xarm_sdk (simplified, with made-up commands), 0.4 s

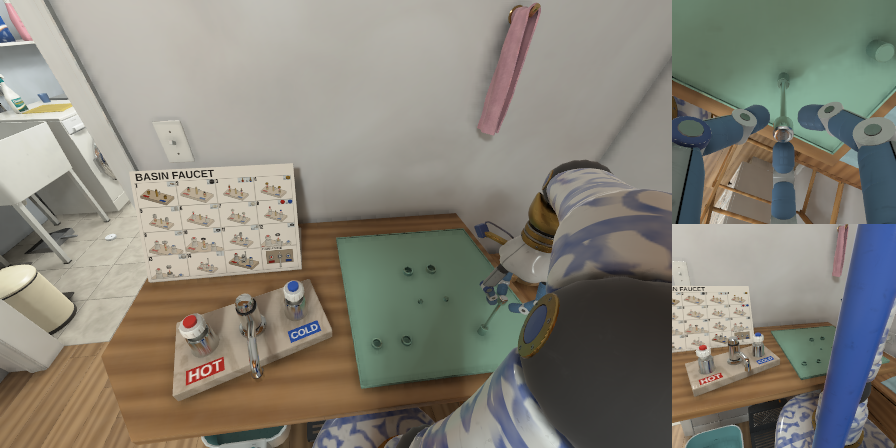R 282 -235 136, -3 2 -100, -4 -100 -2, 26, tips 0 -21 146, 18 10 146, -18 10 146. Base. Camera 25 139 570, 77 -11 -62, -14 -99 0
arm.set_servo_cartesian([281.6, -235.4, 135.9, -179.0, 1.6, -2.3])
arm.set_gripper_position(155)
arm.move_thumb(0.0, -21.0, 146.4)
arm.move_index(18.1, 10.3, 146.3)
arm.move_middle(-18.4, 10.2, 146.5)
base.move(0.0, 0.0, 0.0)

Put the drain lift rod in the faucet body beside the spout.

arm.set_servo_cartesian([281.7, -235.4, 136.2, -179.0, 1.6, -2.3])
arm.set_gripper_position(86)
arm.move_thumb(0.0, -13.6, 146.5)
arm.move_index(12.7, 7.6, 146.4)
arm.move_middle(-13.0, 7.4, 146.5)
base.move(-0.2, 0.1, 0.0)
